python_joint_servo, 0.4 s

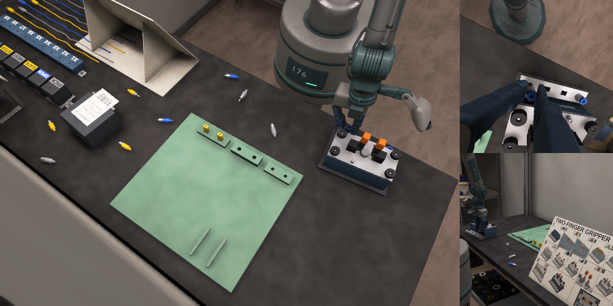R joints -29 24 134 22 20 4, 359 217 63, -1 14 -99, -9 99 14, 16. Torso joints 220. Base. Camera 948 195 810, -41 -27 -87, -53 85 -1
arm.servo_j([-0.504, 0.412, 2.344, 0.376, 0.352, 0.063])
arm.gripper.move(0.016)
torso.move(0.220)
base.move(0.000, 0.000, 0.000)

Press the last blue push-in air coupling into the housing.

arm.servo_j([-0.501, 0.420, 2.346, 0.399, 0.340, 0.037])
arm.gripper.move(0.000)
